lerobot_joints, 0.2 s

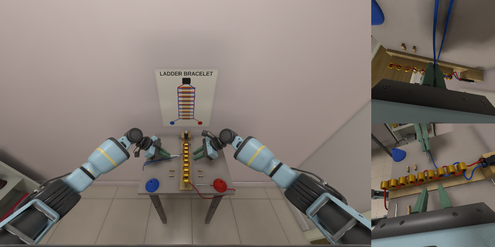R joints 63 23 -56 70 90 -64 -64, 537 -53 57, 0 71 -70, 100 0 0, 26. L joints 59 26 -49 70 88 -70 112, 539 97 57, 0 -71 -71, 100 0 0, 3. Torso joints 488. Base. Head 0 40. Camera 137 0 621, 77 0 -64, 0 -100 0
{"right_j1.pos": 62.6, "right_j2.pos": 23.3, "right_j3.pos": -56.3, "right_j4.pos": 69.9, "right_j5.pos": 89.9, "right_j6.pos": -64.3, "right_j7.pos": -64.1, "right_grip.pos": 24, "left_j1.pos": 59.3, "left_j2.pos": 25.7, "left_j3.pos": -48.8, "left_j4.pos": 70.3, "left_j5.pos": 88.1, "left_j6.pos": -69.8, "left_j7.pos": 112.1, "left_grip.pos": 3, "t1.pos": 488.1, "forward.pos": 0.0, "left.pos": 0.0, "turn_left.pos": 0.0, "pan.pos": 0.0, "tilt.pos": 40.1}

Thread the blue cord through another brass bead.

{"right_j1.pos": 62.7, "right_j2.pos": 22.9, "right_j3.pos": -56.4, "right_j4.pos": 69.8, "right_j5.pos": 89.7, "right_j6.pos": -64.1, "right_j7.pos": -63.9, "right_grip.pos": 24, "left_j1.pos": 60.0, "left_j2.pos": 25.6, "left_j3.pos": -50.3, "left_j4.pos": 70.5, "left_j5.pos": 88.6, "left_j6.pos": -68.9, "left_j7.pos": 112.8, "left_grip.pos": 0, "t1.pos": 488.1, "forward.pos": 0.0, "left.pos": 0.0, "turn_left.pos": 0.0, "pan.pos": 0.0, "tilt.pos": 40.1}
